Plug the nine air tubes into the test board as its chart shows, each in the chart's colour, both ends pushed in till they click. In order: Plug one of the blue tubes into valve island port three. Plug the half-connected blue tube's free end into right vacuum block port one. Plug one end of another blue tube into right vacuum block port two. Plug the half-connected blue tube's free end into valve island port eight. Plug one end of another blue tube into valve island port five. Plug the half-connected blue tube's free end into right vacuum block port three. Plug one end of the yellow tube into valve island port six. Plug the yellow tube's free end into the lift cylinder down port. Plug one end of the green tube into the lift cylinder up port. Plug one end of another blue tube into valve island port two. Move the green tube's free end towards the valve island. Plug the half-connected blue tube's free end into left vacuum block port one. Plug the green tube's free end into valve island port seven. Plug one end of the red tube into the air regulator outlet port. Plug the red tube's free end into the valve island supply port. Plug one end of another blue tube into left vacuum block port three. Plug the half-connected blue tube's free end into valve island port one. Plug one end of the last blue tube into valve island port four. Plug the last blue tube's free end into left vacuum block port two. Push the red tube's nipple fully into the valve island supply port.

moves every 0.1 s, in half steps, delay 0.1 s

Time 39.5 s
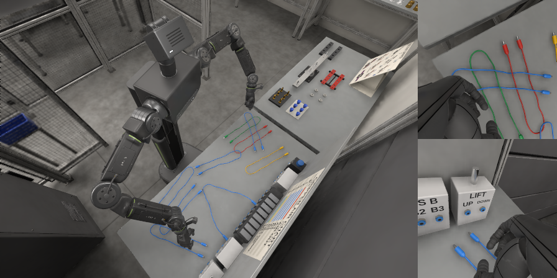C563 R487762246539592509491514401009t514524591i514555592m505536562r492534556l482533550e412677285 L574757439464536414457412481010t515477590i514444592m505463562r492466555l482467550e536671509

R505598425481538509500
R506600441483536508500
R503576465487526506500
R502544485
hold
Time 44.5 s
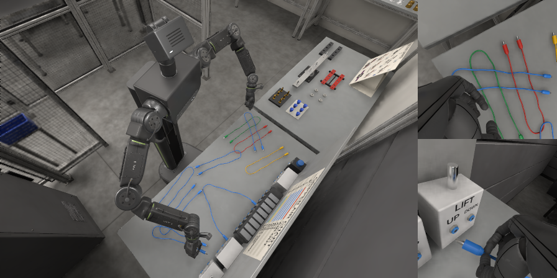C563 R495768237538592495451515414000t515532590i516544592m505538554r491536548l482535544e425695286 L573757439464536414457412481010t515477590i514444592m505463562r492466555l482467550e536671510

R551516580536532481500t500507497i501493496r500500499
R554530572535532479500t500508496i501492495
R557540554531530480500t500507496i501493496m500500499
R555544531526526481500t500504498i500495498
R552540510520520487500t500505497i500495497
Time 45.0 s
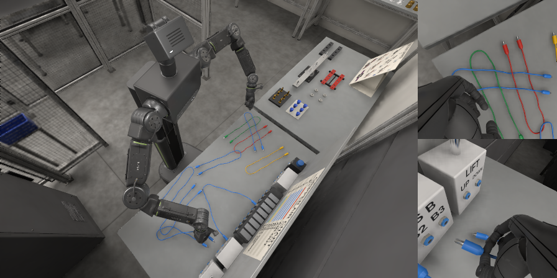C563 R507772251550586507438541433000t515533590i516544592m505538553r491536547l481535543e430701288 L574757439464536414457412481010t515477590i514444592m505463562r492466555l482467550e536671510

R546534491513512491500t500506497i501494497
R533524483t501507496i502493496e551514508
R519512485503502497500t501508496i502492495
Rt501509495
Rt500508496
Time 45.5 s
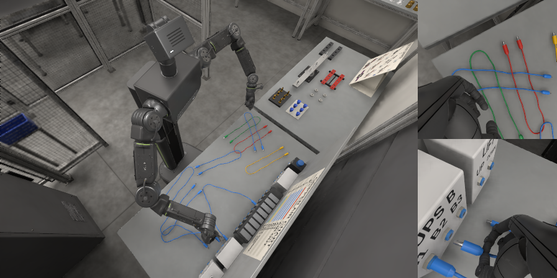C563 R515778250555583510436550442000t515532591i517544592m505538553r491536547l481535543e441706291 L574757439464536414457412481010t515477590i514444592m505463562r492466555l482467550e536670509

Rt500505497i501495497r500501499
Rt500504498i501496498m500500501r500501500
Rr500500501l501500501
hold
R501500499m500500501
